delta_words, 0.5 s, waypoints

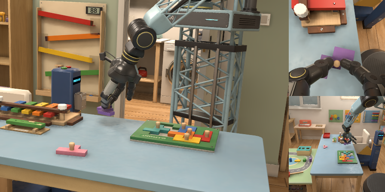R -110 304 1276, -38 89 25, 40 -9 91, 12, tips 0 -19 176, 30 114 166, 0 17 177, -30 111 167. Camera 388, 1 21 98, 100 -6 0

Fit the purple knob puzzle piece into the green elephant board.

R right 23 up 8 near 4 ccw 22 close 12t500505498i500494503m500494498r500495503
